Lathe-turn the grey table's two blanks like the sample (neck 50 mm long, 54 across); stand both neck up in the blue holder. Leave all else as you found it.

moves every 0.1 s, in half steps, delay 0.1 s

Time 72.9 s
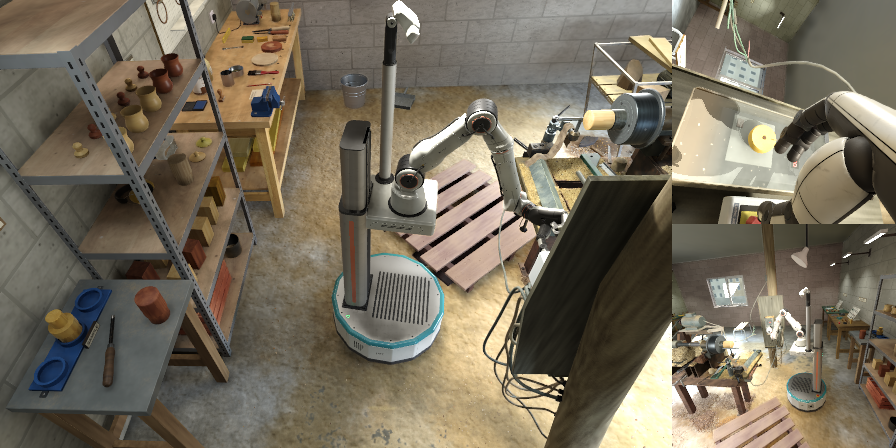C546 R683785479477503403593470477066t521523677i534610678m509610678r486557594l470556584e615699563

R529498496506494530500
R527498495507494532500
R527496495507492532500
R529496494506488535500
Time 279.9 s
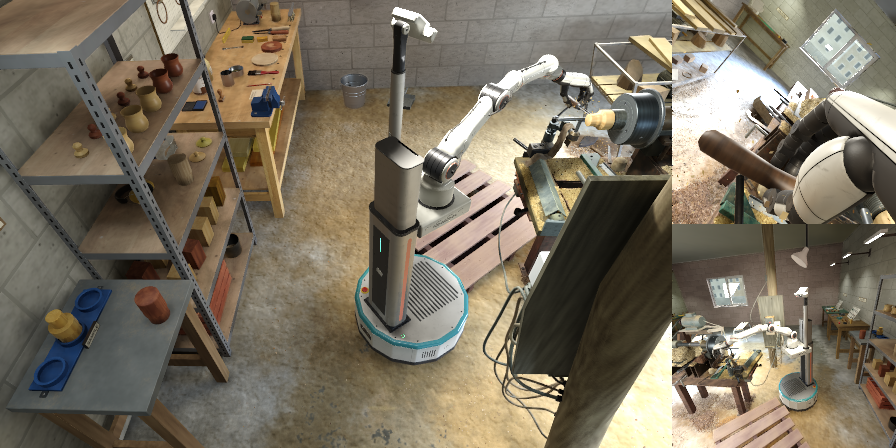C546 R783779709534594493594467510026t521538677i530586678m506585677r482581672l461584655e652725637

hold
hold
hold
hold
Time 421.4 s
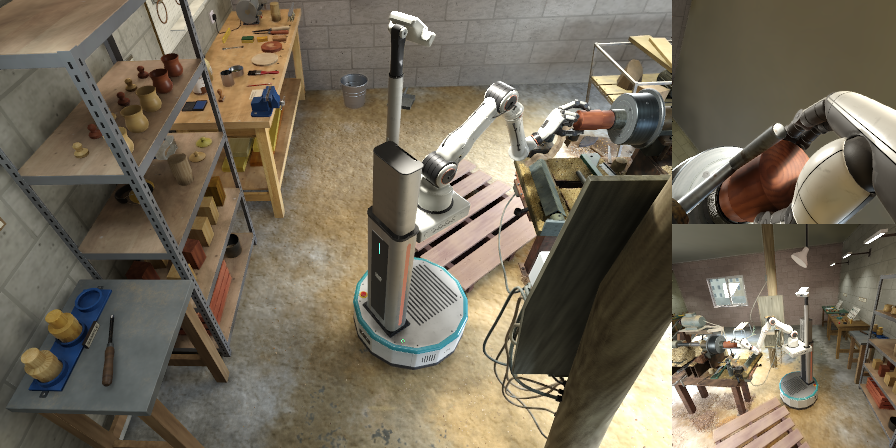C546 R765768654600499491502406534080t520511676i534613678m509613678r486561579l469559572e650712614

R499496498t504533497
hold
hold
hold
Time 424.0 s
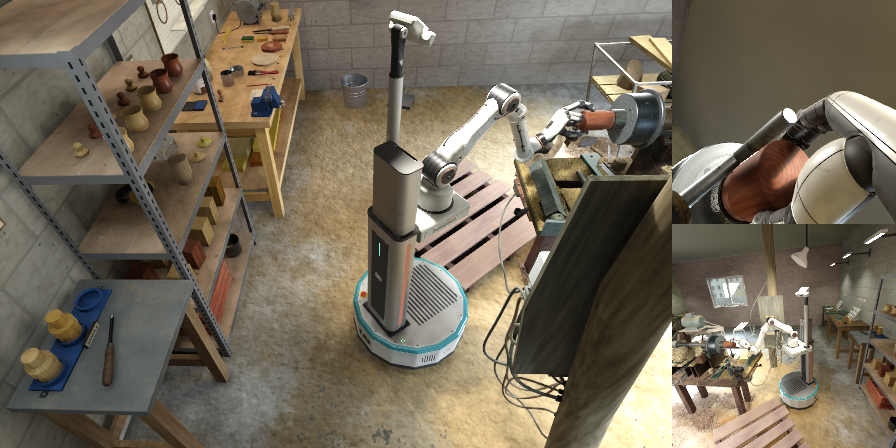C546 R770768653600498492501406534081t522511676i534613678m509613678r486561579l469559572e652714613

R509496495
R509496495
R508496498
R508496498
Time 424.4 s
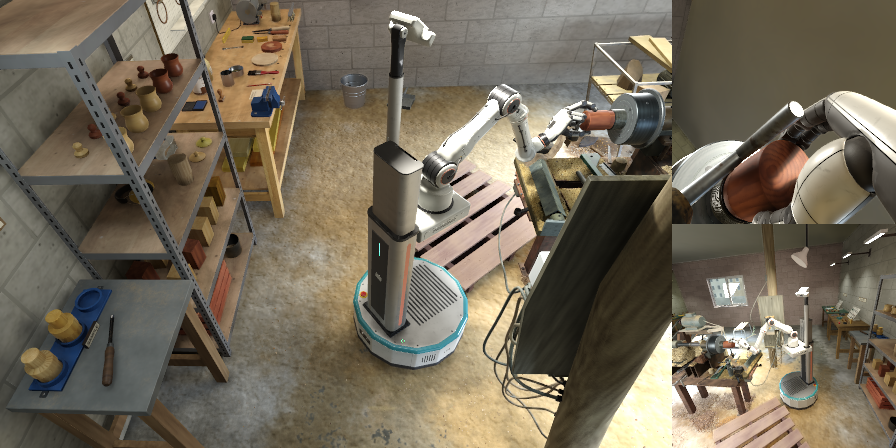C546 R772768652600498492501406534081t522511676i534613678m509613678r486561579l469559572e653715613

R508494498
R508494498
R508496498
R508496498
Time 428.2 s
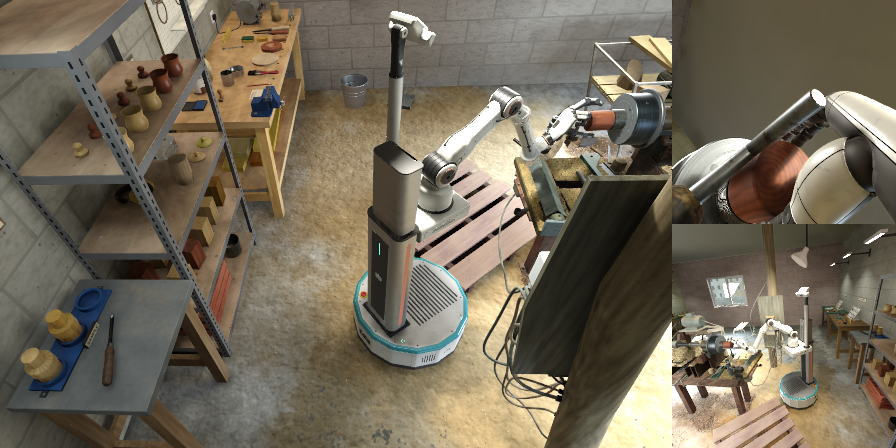C546 R777768653600498492501406534120t521494676i534636678m509636678r486558589l469556581e655717613

Rr500500503l501500503
Rr500500503
hold
Rr500499502
hold
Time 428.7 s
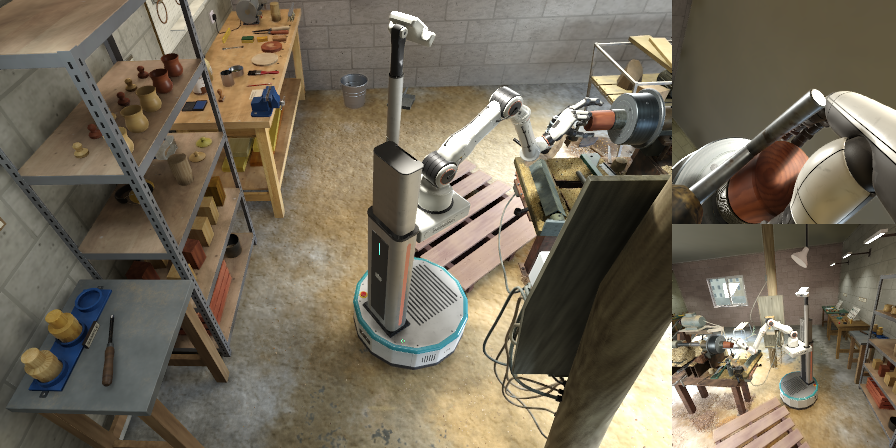C546 R777768653600498492501406534118t521497676i534636678m509636678r486558593l470555584e655717613

R499494494498498501500
R503488487492494506500
R502484481486488512500
R498480479480484514500
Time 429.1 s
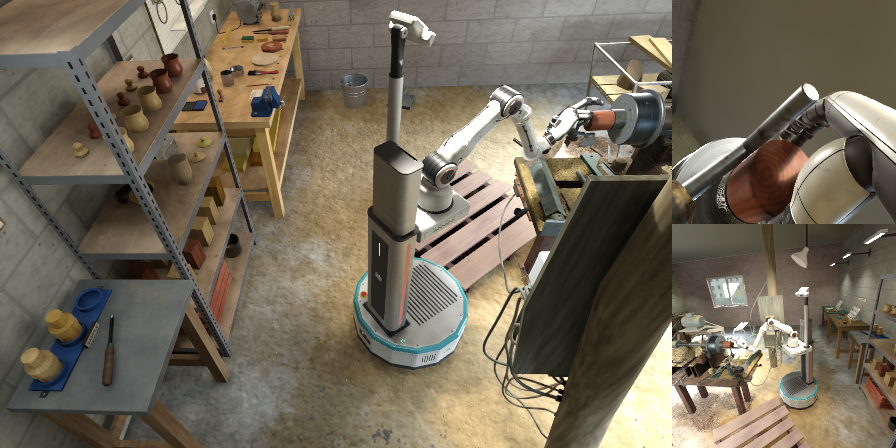C546 R777767651600502496503408540118t521497676i534636678m509636678r486557594l470555584e653713609

R495478478475480517500
R494478479476480519500
R494478479476480519500
R495478480476480519500
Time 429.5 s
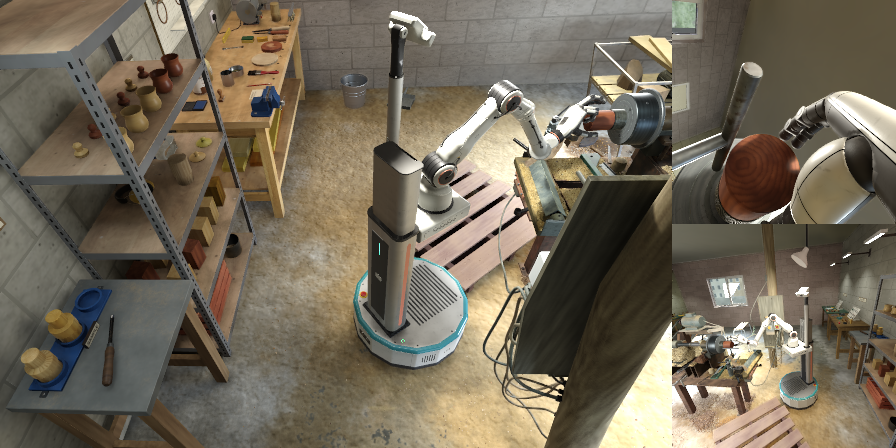C546 R777763648598515509508418556118t521497676i534636678m509636678r486557594l470555584e646701598

R495478480476480519500
R495476480474480520500
R495476480474480520500
R495476480476480519500
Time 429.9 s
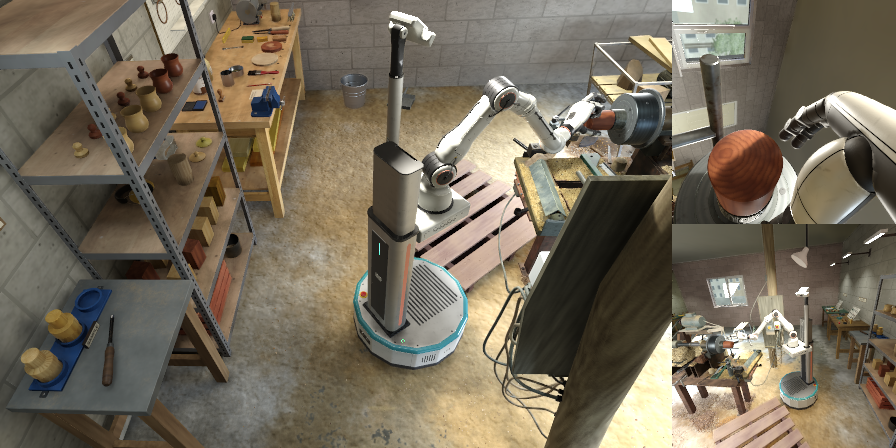C546 R776760645594529517509429570118t521497676i534636678m509636678r486557594l470555584e639695591

R498480483476480519500
R507484487476482519500
R517488494474484520500
R525496501474486520500
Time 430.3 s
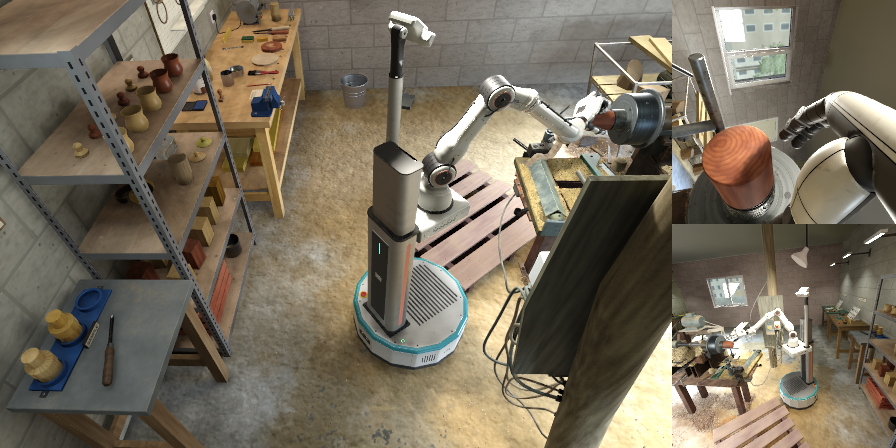C546 R777758643585547523507447585118t521497676i534636678m509636678r486557594l470555584e633691586

R535504507476488519500
R545510513477490521500
R552514518477490521500
R557518525476492519500
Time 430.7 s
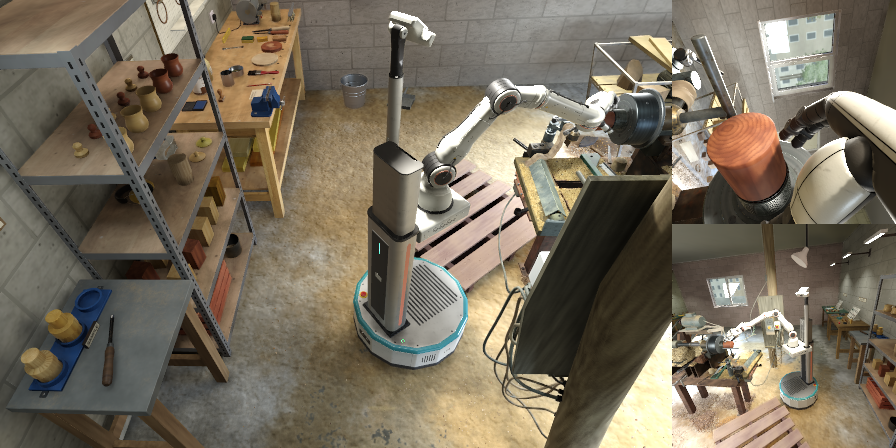C546 R785761645576562520507463593118t521497676i534636678m509636678r486557594l470555584e639694586

R558520526477492516500
R550518524480494514500
R539516519484496513500
R520508512
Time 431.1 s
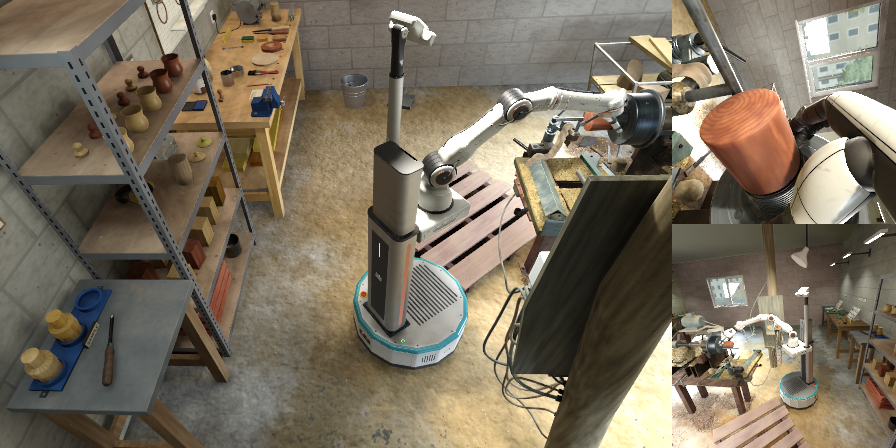C546 R798767649565575511506481598118t521497676i534636678m509636678r486557594l470555584e657710591

R505502504498498501500
hold
hold
hold
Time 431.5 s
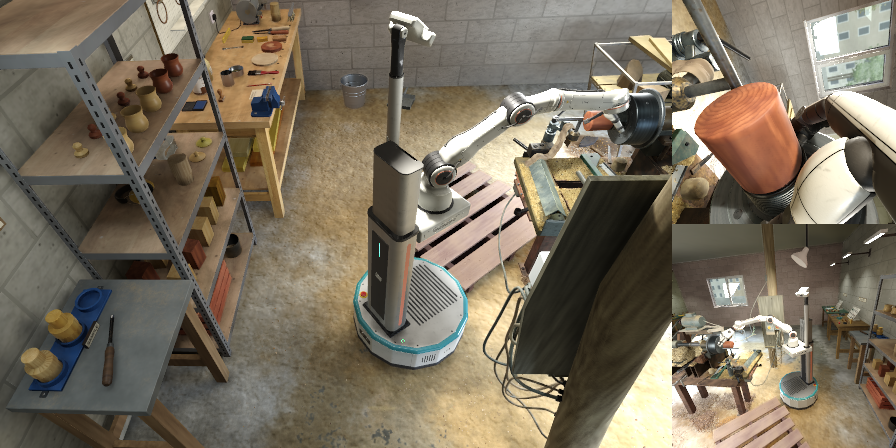C546 R799767650564576510505482598118t521497676i534636678m509636678r486557594l470555584e658712592

hold
R496500502
hold
hold
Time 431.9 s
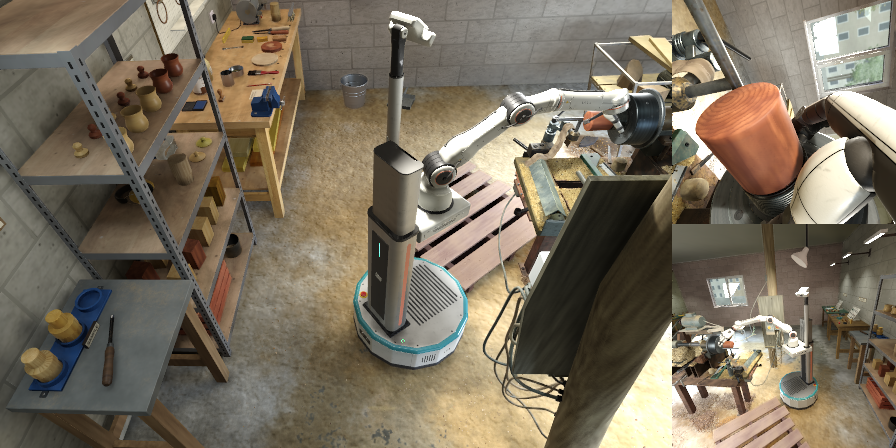C546 R799767650564576510505482598118t521497676i534636678m509636678r486557594l470555584e658712592

hold
R495498503499500498500t500507500i500497499m500495500
R491496505
Rt500507500i500496500m500495500
Rt500507500i500493500m500495500
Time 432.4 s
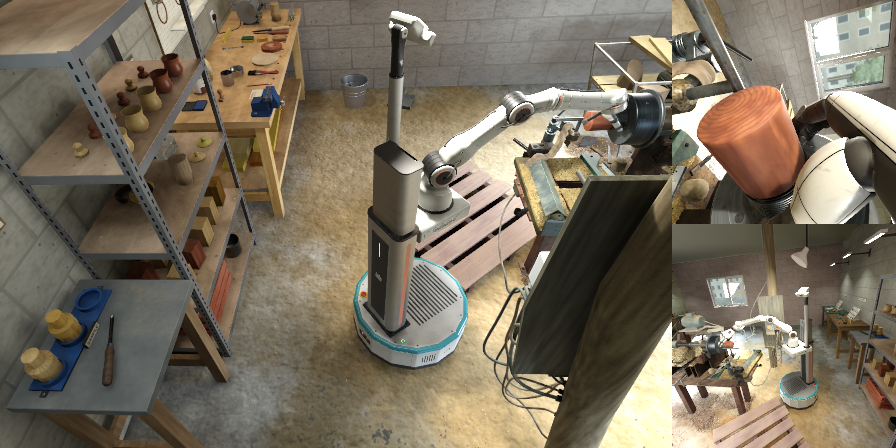C546 R798767651565575510505482598107t522504676i534632678m509631678r486557594l470555584e657711592

Rt500506500m500495500
Rt500506500i500495500m500495500
Rt500506500i500494500m500495500
Rt500505500i500494500m500495500
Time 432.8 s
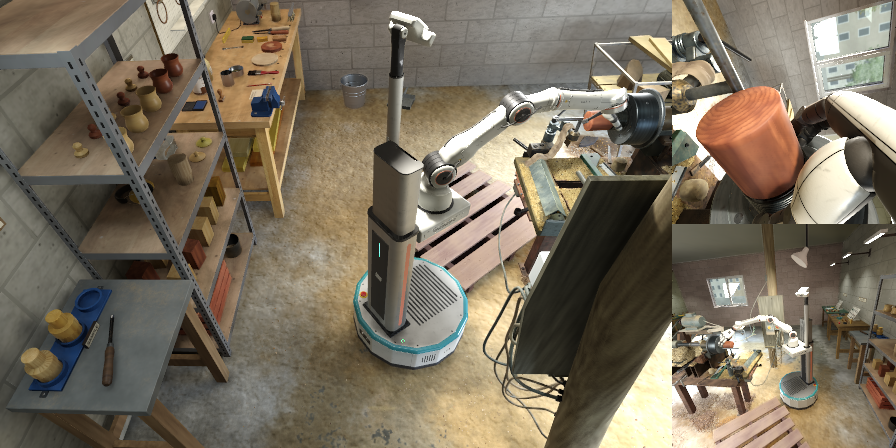C546 R798767651565575510505482598092t522511676i534624678m509625678r486557594l470555584e657711592

Rt500505500i500494500m500495500
Rt500500501i500500501m500495500
R497498499t500506500i500497500m500498499r500500499
R497498499502500499500t501518499i499491500m500493499r500501496l500501497
R498500496515500499500t501529497i499485499m500488498r500500496l501500496
R496500493529500499500t502530496i499484499m499487498r500500496l501501496
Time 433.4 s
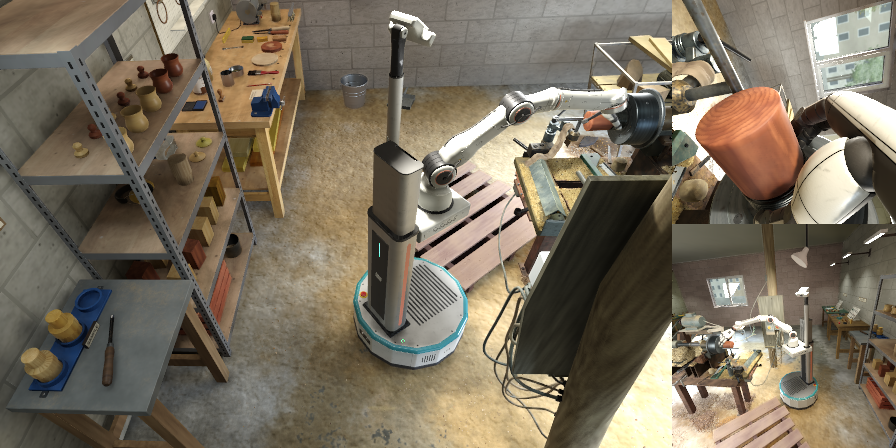C546 R798767651565575511505481598086t521514676i534622678m509621678r486557592l470556583e657710591

R498500492537500497500t503531496i498483499m499485498r500500496l501501496
R498500492539498498500r499500496
R498500492539498498500t505530497r499501496l500501497
R498502492539498498500r500501496l500501497
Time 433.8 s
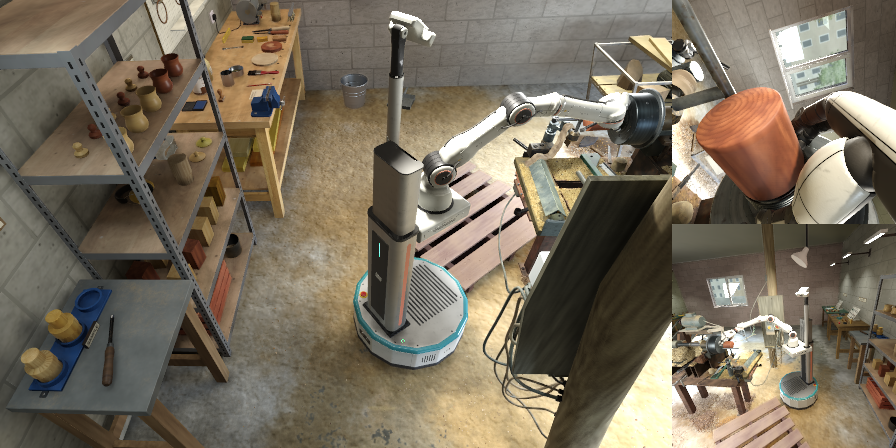C546 R798767651566569530505456590085t520515676i534621678m509621678r486557587l470557578e658711588

R497502495541498497500
R497502495541498497500r500501496l500501497
R497502495539498498500
R498502496539498498500
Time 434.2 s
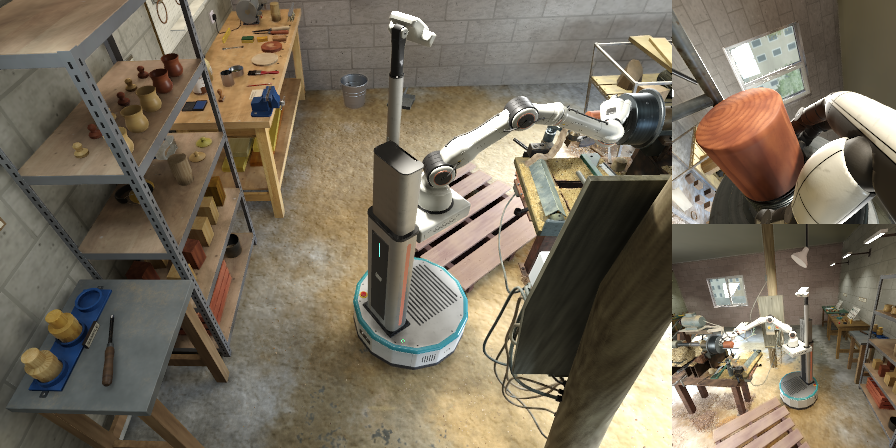C546 R798768650567559546504436576085t520514676i534621678m509620678r486558583l470558575e660713585

R498502496541500497500m500487498r499502498l500501498
R498502496541500497500
R498502496540498495500
R498504496541498497500
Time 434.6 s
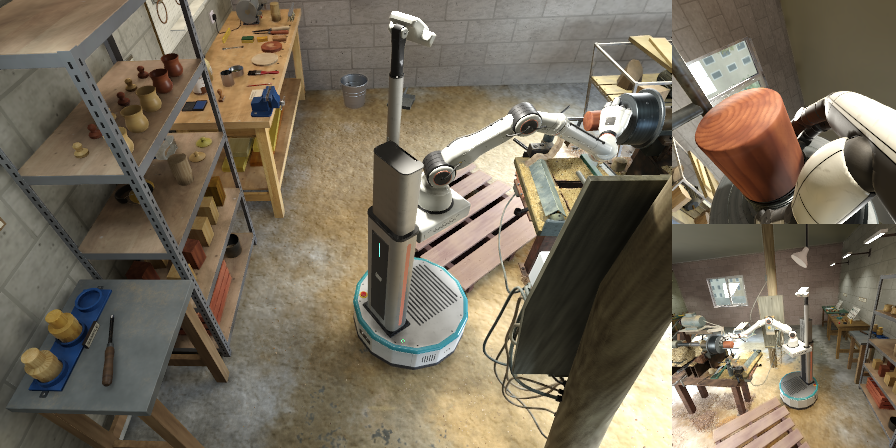C546 R798768650568541561503415553085t521514677i534621678m509620678r486560580l469559572e666721584

R499502498541498497500
R497502499541498497500
R497502499541500497500
R498502501540500495500
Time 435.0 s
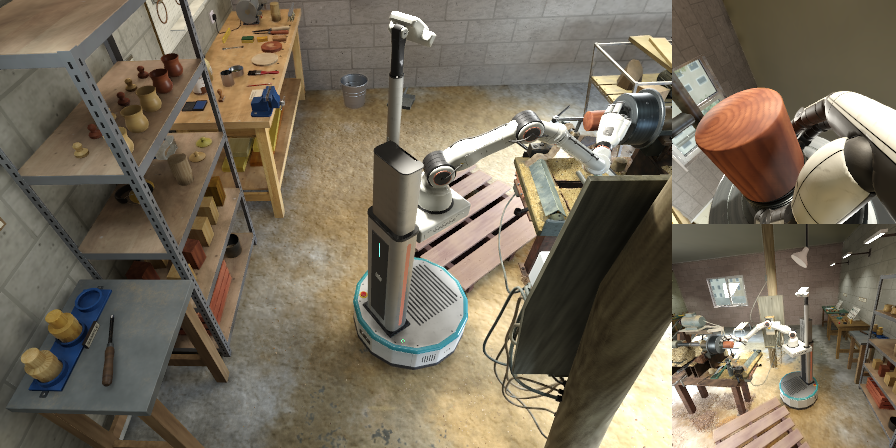C546 R798769649568524569502405531085t521514677i534620678m509620678r486560580l469559572e670728585

R498502501540498495500
R498502501541498497500
R499502503543500496500
R497502504543500496500
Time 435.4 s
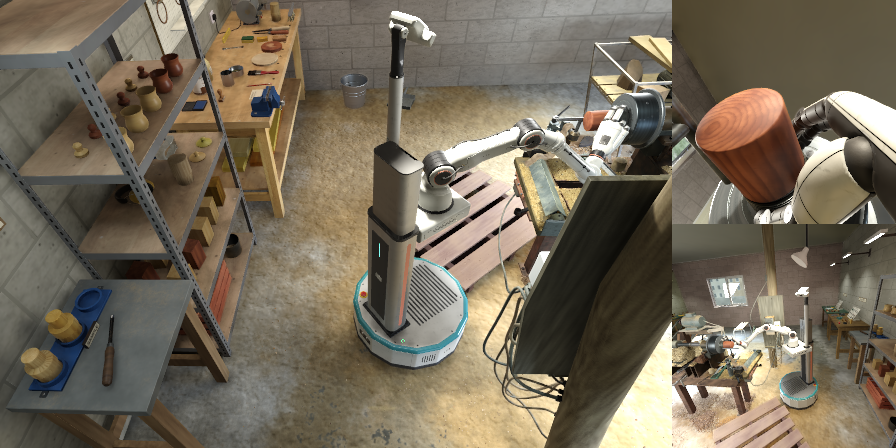C546 R798769649568501573501400500085t521514677i534620678m509620678r486560580l469559572e675742590

R497500504542500494500
R499500503542500494500t505532496i498485499r500501499
R497500504543498496500
R498498505538498496500
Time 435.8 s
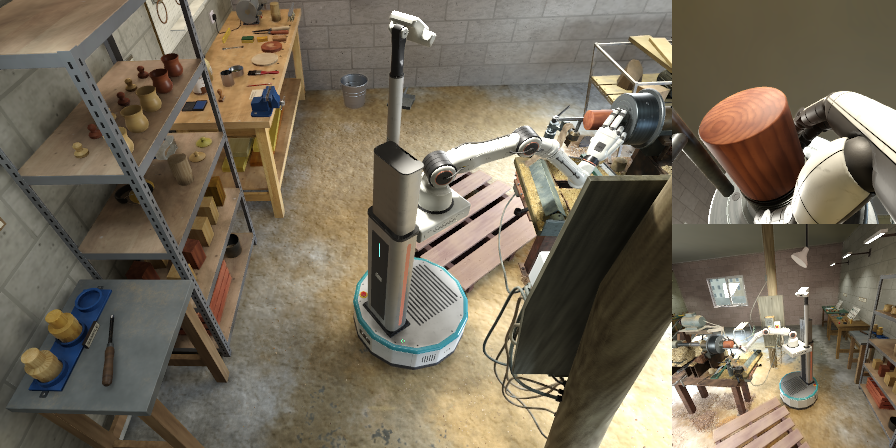C546 R798770649568479570499404473085t519514676i534620678m509620678r486560579l469559572e677754596

R500494504527500495500
R500492504t509532497m499488498
hold
hold
